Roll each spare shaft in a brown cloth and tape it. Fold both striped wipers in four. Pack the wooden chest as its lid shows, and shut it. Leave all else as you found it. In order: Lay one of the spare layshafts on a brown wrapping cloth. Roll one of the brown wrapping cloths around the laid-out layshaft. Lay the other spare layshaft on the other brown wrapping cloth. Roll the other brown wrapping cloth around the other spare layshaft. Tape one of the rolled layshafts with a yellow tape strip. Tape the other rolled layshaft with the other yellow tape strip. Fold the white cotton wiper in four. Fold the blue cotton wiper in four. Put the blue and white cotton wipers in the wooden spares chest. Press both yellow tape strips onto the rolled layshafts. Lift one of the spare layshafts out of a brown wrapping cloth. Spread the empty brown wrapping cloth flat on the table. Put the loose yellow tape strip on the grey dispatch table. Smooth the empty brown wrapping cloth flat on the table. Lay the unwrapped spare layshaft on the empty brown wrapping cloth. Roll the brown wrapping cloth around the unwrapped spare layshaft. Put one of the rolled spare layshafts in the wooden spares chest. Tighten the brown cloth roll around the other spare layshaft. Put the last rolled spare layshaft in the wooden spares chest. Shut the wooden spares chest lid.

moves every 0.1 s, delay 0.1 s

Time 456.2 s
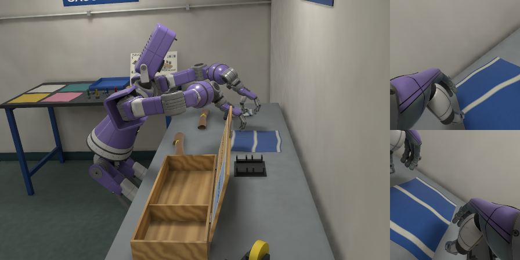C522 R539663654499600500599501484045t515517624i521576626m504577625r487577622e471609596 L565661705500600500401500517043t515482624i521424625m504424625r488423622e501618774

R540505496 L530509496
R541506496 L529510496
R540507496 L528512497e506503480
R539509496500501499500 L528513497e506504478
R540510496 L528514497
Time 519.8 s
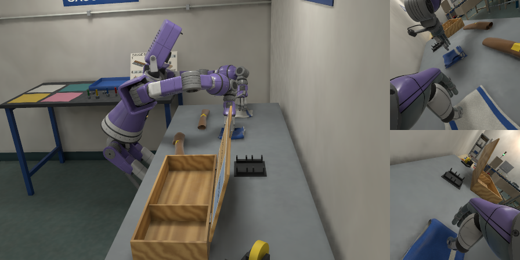C522 R538678694500600501485501401035t515525623i521573625m504576625r488577622e488607674 L559678775500600502510498599033t516475623i521427625m504425625r488424622e504639836

R499511493501500500500 L498510496500496500500
R499512496 L499510497501497500500i500499500
R499513497 L499511498
R499513498 L499512498
R500512499 L499513499
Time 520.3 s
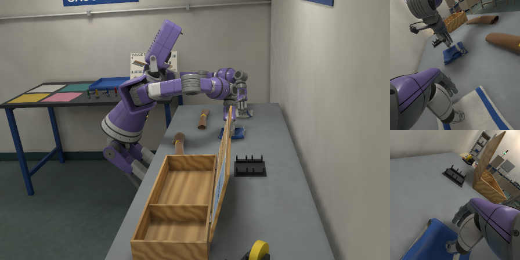C522 R538684692500600502485502401043t515518624i521576625m504576625r488577622e488610671 L558683773500600503504497600043t515482625i521424625m504424626r488424622e503641837

R500513500 L499513499
R500511500 L500512500
R500510500 L500510500
R500507500 L500507500
R500506500 L500505500
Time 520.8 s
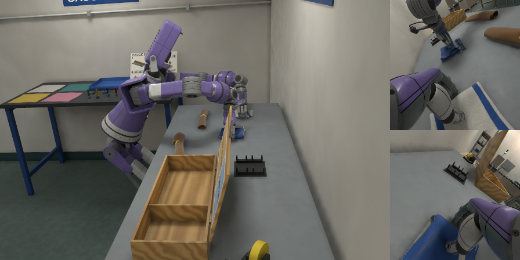C522 R538689691500600502485502401043t515519624i521576625m504576625r488577622e489613671 L558689773500600503504497600043t515482625i521424625m504424626r488424622e502644836

Rt500499501 L500504500
R500504500500500500500
hold
hold
R501504502t500501500i500498500m500498500r500496500 L501503503499500500500t500497500i500503500m500503500r500503500
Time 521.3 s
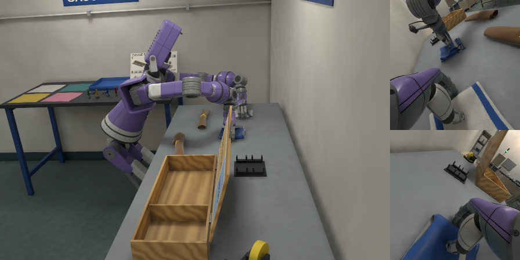C522 R538689691501600503485503401042t515519624i521576625m504576625r488577622e488613671 L558689773500600503504497600043t515482625i521424625m504424626r488424622e502645836

R501504505t500504500i500496500m500495500r500494500 L501503505t500495500i500505500m500505500r500505500
R501504506t500504500i500496500 L501503506t500495500m500506500
R501504506498500501500t500503500i500496500m500495500r500494500 L501503506499500501500t500496500i500505500m500505500r500505500e498498504
R501504505t500502500i500496500m500495500r500494500 L501503506t500496500i500505500m500505500r500505500
R501504505t500501501i500496500m500495500r500494500 L501503505t500497500i500505500m500506500r500505500
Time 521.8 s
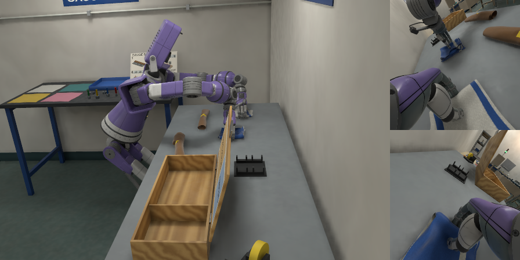C522 R538689693501600502485502401030t515526623i521571625m504570625r488569622e489613672 L558689775500600502504498600029t515475624i521430625m504430626r488430622e501644838

R501504504t500500501i500496500m500495500r500494500 L501503504t500497500i500505500m500506500r500505500
R501504504t500500501i500496500m500495500r500494500 L501503504t500497500i500505500m500506499r500505500
R501504504t500501501i500496500m500495500r500494499 L501503505i500505500m500506499r500505500
R501504505i500496500m500495500r500494499 L500503505499500500500t500497501i500506500m500506500r500505500
R500504504499500501500t500500501i500496500m500495500r500494500 L500503505t500497501i500506500m500505500r500505500
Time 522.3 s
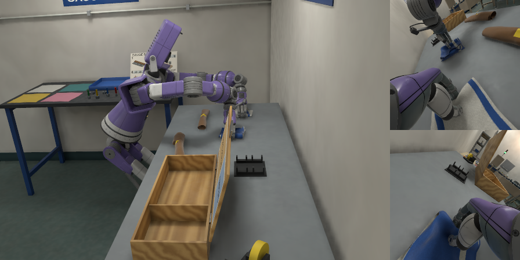C522 R538689695500600502485502401017t515532623i521565625m504563625r488560622e490614674 L558689777500600501504499600017t515470624i521437626m504438625r488437622e501644839

R500504504t500501501i500496500m500495500r500495500 L501503504t500497501i500506500m500505500r500505500
Rt500501501i500495500m500495500r500495500 L501503503500500501500t500496500i500507500m500506500r500505500
R500504503t500501501i500495500m500494500r500494500 Lt500495500i500507500m500505500r500505500
R500504502t500501501i500494500m500494499r500495500 L500503502t500495500i500508499m500506500r500505500
Rt500502501i500493500m500493499r500494500 Lt500494499i500509498m500506499r500505500
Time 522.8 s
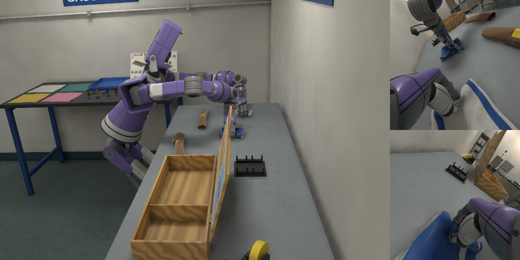C522 R539689696500600501485501401009t515536624i521561626m504558626r487552622e491614675 L558689778500600500504500600005t515465625i521444627m504445626r488445622e500644839

Rt500503501i500492500m500492499 Lt500499499i500509498m500507499r500505500
Rt500499500i500491499 L501504501t500492498i499507498m500504498r500506500
R500505501t500501499m500496498 Lt502479493i498513495m501507496
R500504501t502516495i499487495m501493496 L501502501t503467486i498517492m501509494
R500501502t503528490i498482493m501490495 L501500502t504464484i498519491m501510495
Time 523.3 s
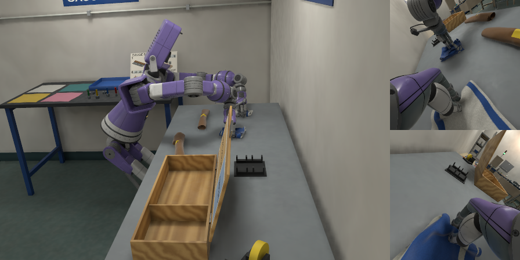C522 R539689696500600501485501401006t515534625i522556627m504554627r487548622e491614676 L558689778500600500504500600001t515465625i521449626m504449626r488452622e500644839

R500497502t504535485i498478490m501488494 L501496503m501510495
R500492502499500500500 L500491503i499519491
R500487503 L500486502
R500484503t505533484 L500484502
R500483503 L500483503
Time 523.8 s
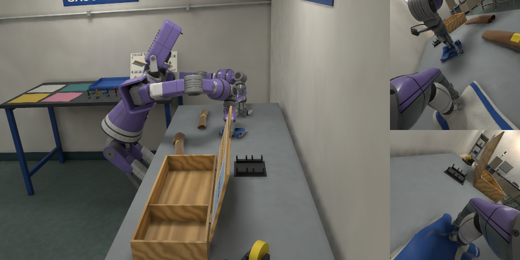C522 R539685698500600500485500401001t514537625i519554626m504552626r487548622e490612676 L558685779500600500504500600000t516462625i521447626m505449626r488453622e500643840

R500482503 L500482503
R501484503 L500483503
R501485502 L500485502
R500488501 L501489502
R500491501 L501492501
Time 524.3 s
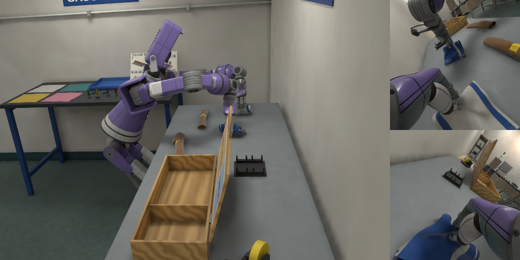C522 R539677699500600500485500401000t514537624i519554626m504552626r487548622e490608677 L558677781500600500504500600000t516462625i521447626m505449626r488453622e501639841

R500496501 L500495501
hold
R500500500
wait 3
R500496501 L500497502
R500492503 L501492503
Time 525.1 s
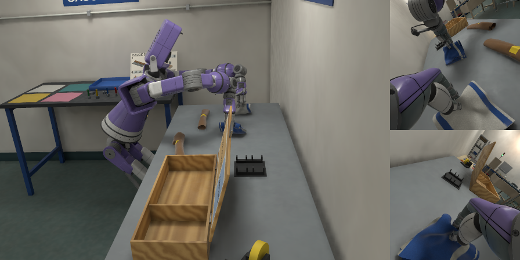C522 R539675699500600500485500401000t514537624i519554626m504552626r487548622e489607677 L558675781500600500504500600000t516462625i521447626m505449626r488453622e501638841

R500487505e499490505 L501486506499501500500
R500484506e498484508 L500483508
R500479507e497480511 L499478510500501500500e499487504
R499477508e497481510 L498475510
R499476509 L498473509500502500500
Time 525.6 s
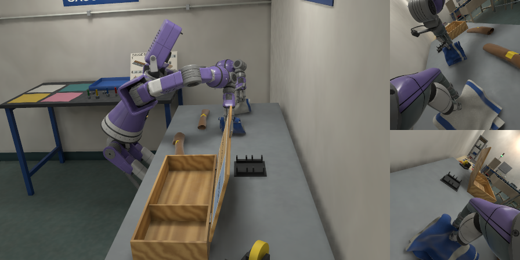C522 R539667702500600500485500401000t514537624i519554626m504552626r487548622e488601679 L558666785500600500506500600000t516462625i521447626m505449626r488453622e501635842

R498476510 L497473508
R497477510501500500500 L494475506500502500500
R496475510502500500500 L491474505500502500500
R494477509503500500500 L487476505
R492478509503500500500 L484477505501502500500
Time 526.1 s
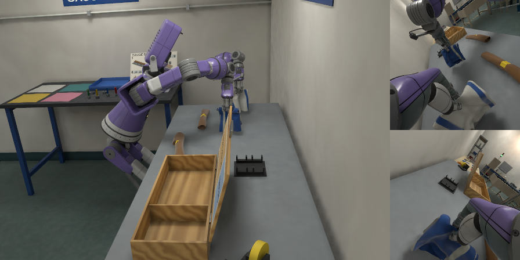C522 R536653707500600502485502401000t514537624i519554626m504552626r487548622e486593682 L554652788500600499509501600000t516462625i521447626m505449626r488453622e500628844

R490479510503500499500 L481479505
R488480510503500499500 L480481504500502501500
R487481510503500500500 L479482504500502501500
R486482510504500500500 L478483504
R485483510504500500500 L478484504500502500500e491493512
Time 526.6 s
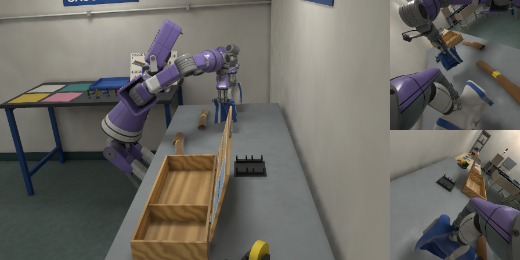C522 R530643712501600508485508401000t513537624i519554626m504552626r487548622e482587681 L544642790500600500512500599000t516462625i521447626m505450626r488453622e496626849

R483483510504500499500 L476485504
R481485511504501499500 L475487503500502500500
R481486510504501500500e490488496 L475489502
R483489509503501500500 L477491501500502501500
R484491508503501500500 L479493501
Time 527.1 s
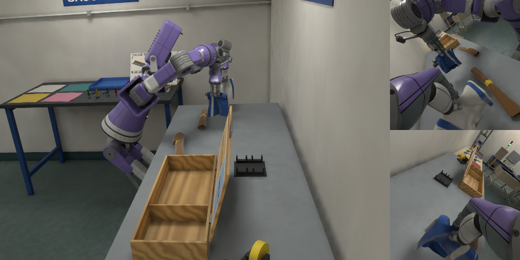C522 R521635717503599515484515402000t514538624i519554626m504552626r487548622e477582678 L531635791501600500515500599000t516462625i521447626m505450626r488453622e490623855

R487495506 L484495501
R491496503502500500500 L489497500499501500500
hold
L498500500
hold
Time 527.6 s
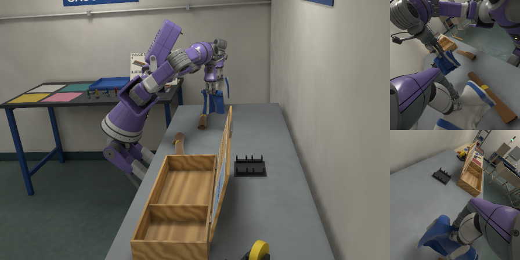C522 R517634719503598517484517403000t514538624i519554626m504552626r487548622e476581676 L526634791500600500517500599000t516462625i521447626m505450626r488453622e488623857

hold
hold
R499500501
hold
R500500500 B500498500
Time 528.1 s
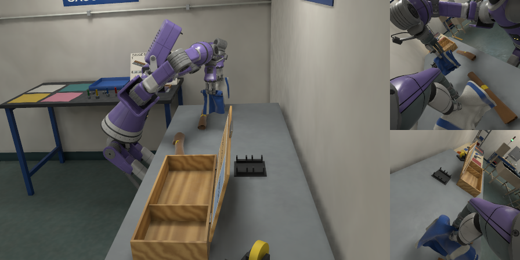C522 R517634719503598517484517403000t514538624i519554626m504552626r487548622e476581677 L526634791500600500517500599000t516462625i521447626m505450626r488453622e488624857

B500496500
B500495500
B499494500
B499492500
B499490501
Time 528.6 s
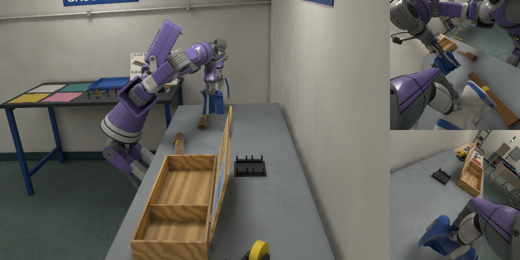C522 R516634717503598517484517403000t514538624i519554626m504552626r487548622e475581675 L526634789500600499517500599000t516462625i521447626m505450626r488453622e488624855

B499488501
B499487500
B499485500
B499483500
B498482501
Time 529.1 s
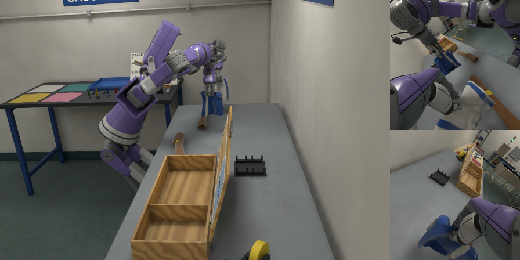C522 R514634710503598517484517403000t514538624i519554626m504552626r487548622e473581667 L524634782500600499516501599000t516462625i521447626m505450626r488453622e486624847

B498481501
B498479501
B498478500
B498476500
B498474501
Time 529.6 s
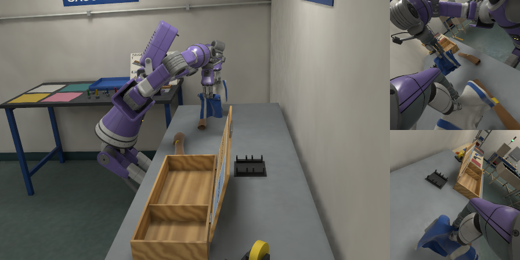C522 R512634699503598517484517403000t514538624i519554626m504552626r487548622e471581656 L521634771500600499516501599000t516462625i521447626m505450626r488453622e483624837

B498473501
B497472501
B497471501
B497470501
B498468501
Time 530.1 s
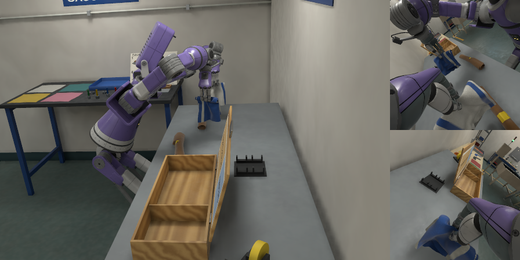C522 R508634686503598517485517403000t514538624i519554626m504552626r487548622e467581642 L517634757500600499516501599000t516462625i521447626m505450626r488453622e479624823

B498467501
B497466501
B497465501
B497464501
B497463501
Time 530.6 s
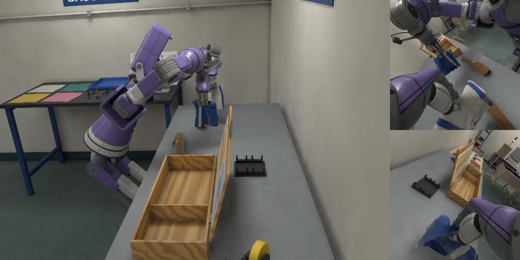C522 R504634668503598517485517403000t514538624i519554626m504552626r487548622e464581625 L513634740500600499515501599000t516462625i521447626m505450626r488453622e474624806

B496462501
B496461501
B496460501
B497460501
B497459501
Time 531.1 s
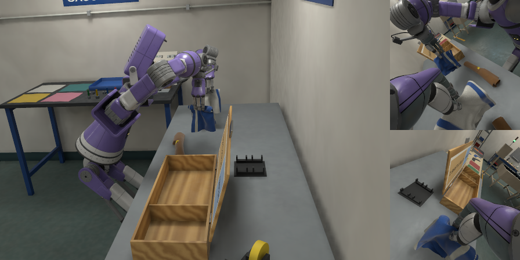C522 R499634649503598517485517403000t514538624i519554626m504552626r487548622e459581606 L508634721500600499515500599000t516462625i521447626m505450626r488453622e469624787

B497459501
B496459501
B496457502
B496456502
B497457501
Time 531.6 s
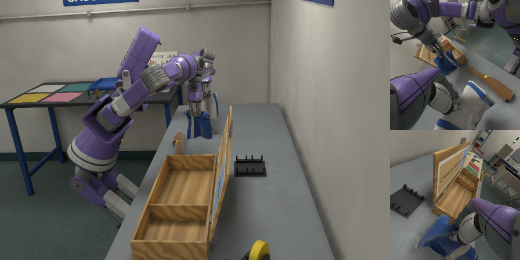C522 R495634631502598517486517403000t514538624i519554626m504552626r487548622e455581589 L503634703500600499515501599000t516462625i521447626m505450626r488453622e464624770

B496457501
B496457501
B496457501
B497457501
B496456501
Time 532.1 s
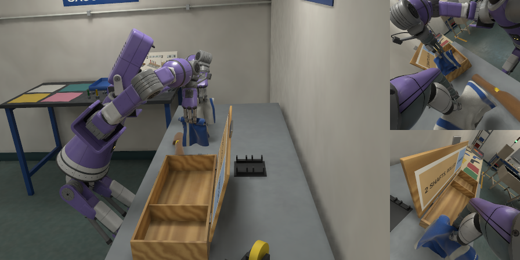C522 R489634607502598517486517402000t514538624i519554626m504552626r487548622e449581564 L497634679500600500514500599000t516462625i521447626m505450626r488453622e458624744

B496456502
B496456502
B497457501
B496457501
B496458501
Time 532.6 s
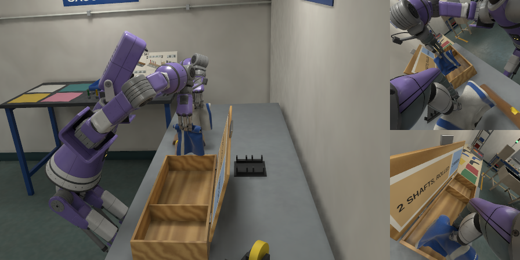C522 R485634588502598517487517402000t514538624i519554626m504552626r487548622e446581546 L492634660500600500514500599000t516462625i521447626m505450626r488453622e453624727

B496458501
B497459501
B497460501
B497460501
B497461501
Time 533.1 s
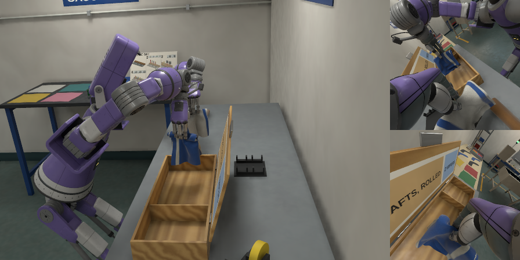C522 R480634565502598517487517402000t514538624i519554626m504552626r487548622e440581522 L487634637500600500513500599000t516462625i521447626m505450626r488453622e447624702

B496461502
B496462502
B497463501
B497463501
B497465501
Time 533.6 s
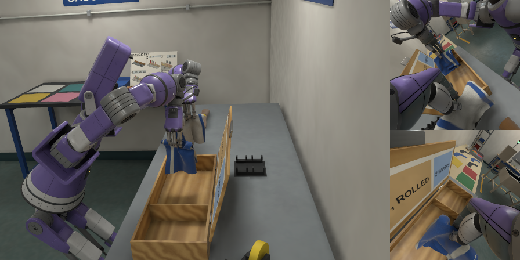C522 R476634549502598517487517402000t514538624i519554626m504552626r487548622e437581506 L483634621500600499513501599000t516462625i521447626m505450626r488453622e443624687

B497466501
B497468501
B497469501
B498470501
B498470500
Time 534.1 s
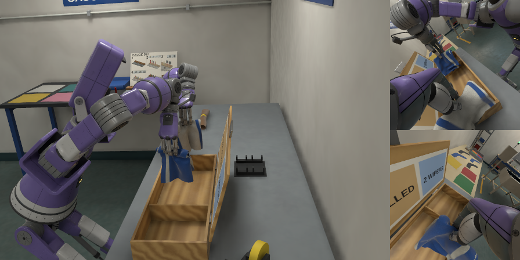C522 R473634532502598517488517402000t514538624i519554626m504552626r487548622e434581490 L479634604500600499513500599000t516462625i521447626m505450626r488453622e439624671

B498472500
B497473501
B497475501
B498476501
B498478501
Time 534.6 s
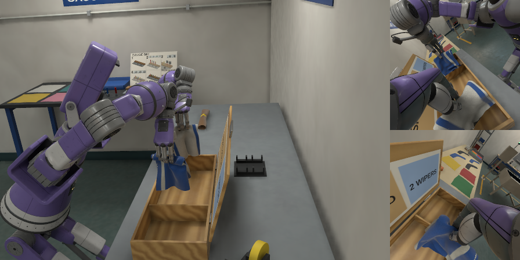C522 R469634518502598517488517402000t514538624i519554626m504552626r487548622e430581473 L476634590500600500512500599000t516462625i521447626m505450626r488453622e435624654

B498479501
B498481500
B499482500
B499484500
B499485501
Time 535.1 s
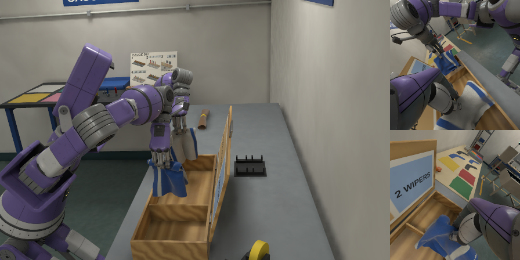C522 R468634509502598517488517402000t514538624i519554626m504552626r487548622e429581465 L474634581500600500512500599000t516462625i521447626m505450626r488453622e434624646

B499487501
B499489500
B499490500
B499492500
B499494500
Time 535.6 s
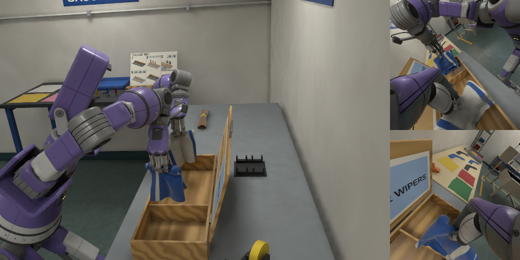C522 R467634503502598517488517402000t514538624i519554626m504552626r487548622e428581458 L473634575500600500512500599000t516462625i521447626m505450626r488453622e432624639

B500496500
L500500501 B500497500
hold
hold
hold
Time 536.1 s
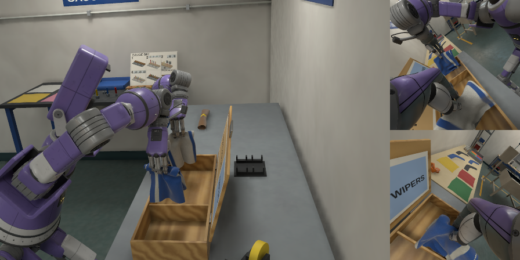C522 R466634501502598517488517402000t514538624i519554626m504552626r487548622e427581457 L472634574500600500512500599000t516462625i521447626m505450626r488453622e432624638

hold
hold
hold
hold
hold
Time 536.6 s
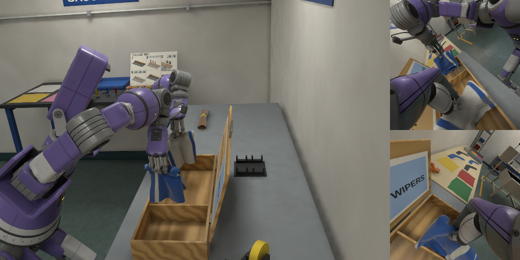C522 R466634501502598517488517402000t514538624i519554626m504552626r487548622e427581457 L472634574500600500512500599000t516462625i521447626m505450626r488453622e432624638

hold
hold
hold
hold
hold
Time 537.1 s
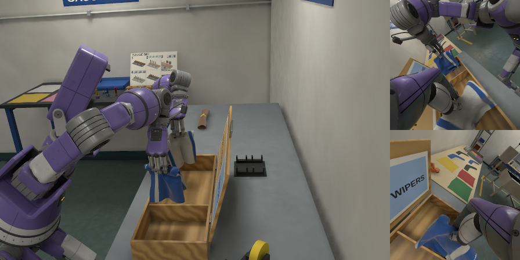C522 R466634501502598517488517402000t514538624i519554626m504552626r487548622e427581457 L472634574500600500512500599000t516462625i521447626m505450626r488453622e432624638

hold
hold
hold
R501501497
R503503494
R505505490
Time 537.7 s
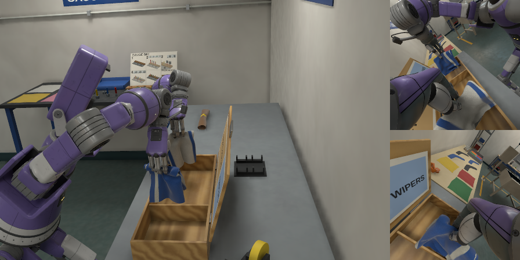C522 R467634501502598517488517402000t514538624i519554626m504552626r487548622e427581456 L472634574500600499512500599000t516462625i521447626m505450626r488453622e432624638

R506507487
R507510484
R508513483500499500500
R508516484
R507518486
